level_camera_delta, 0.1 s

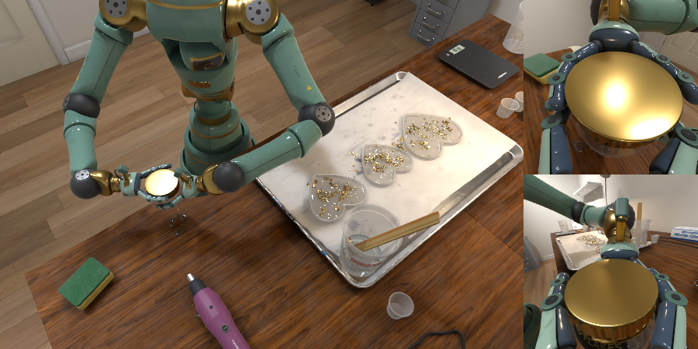R -221 690 485, 100 7 6, 6 0 -100, 79, tips 0 -50 97, 0 41 97. L -230 719 478, -91 41 4, 4 0 100, 70, tips 0 47 92, 0 -34 99. Camera 818, 0 80 59, 100 1 0

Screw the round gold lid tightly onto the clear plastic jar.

R500500500500500500496t500500500i500498500 L500500500500500500485t500443488i500552473
